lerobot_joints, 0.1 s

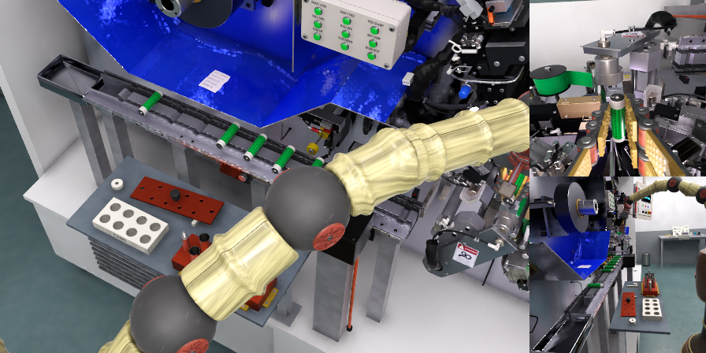R joints 13 39 12 51 10 63 -33, 850 -151 370, 27 9 -96, -29 96 1, 19. Torso joints 260. Base. Camera -29 -457 1428, 42 47 -78, 73 -68 -2
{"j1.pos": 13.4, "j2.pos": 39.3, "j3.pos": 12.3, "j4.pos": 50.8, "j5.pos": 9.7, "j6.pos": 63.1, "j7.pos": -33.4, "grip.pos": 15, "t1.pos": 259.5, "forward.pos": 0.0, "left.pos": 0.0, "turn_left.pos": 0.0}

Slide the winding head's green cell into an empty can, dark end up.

{"j1.pos": 14.3, "j2.pos": 31.1, "j3.pos": 15.6, "j4.pos": 59.0, "j5.pos": 10.3, "j6.pos": 60.1, "j7.pos": -35.1, "grip.pos": 0, "t1.pos": 259.6, "forward.pos": 0.0, "left.pos": 0.1, "turn_left.pos": 0.0}
